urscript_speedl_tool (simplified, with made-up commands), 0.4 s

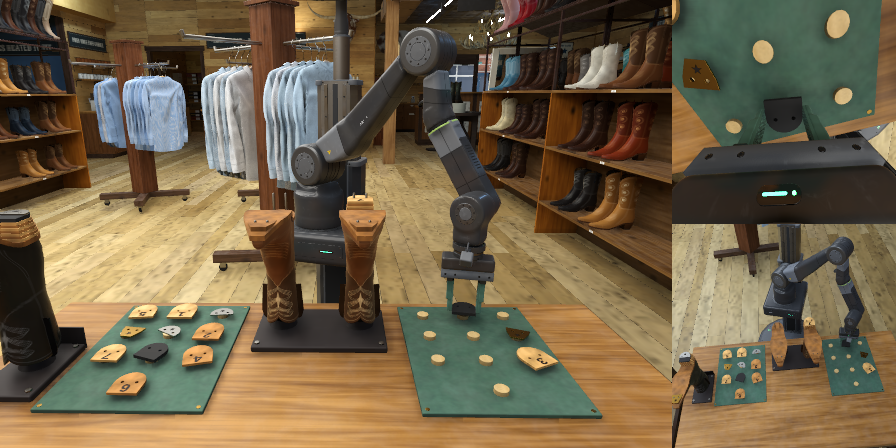R 288 467 925, 0 100 0, -97 0 24, 51. Base. Camera 1209, 0 28 96, 100 1 0

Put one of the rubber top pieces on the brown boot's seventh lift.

speedl(in_tool([0.020, 0.063, -0.190, 0.00, 0.00, -0.04]), a=5)
rq_move(159)
set_base([0.000, 0.000, 0.000])
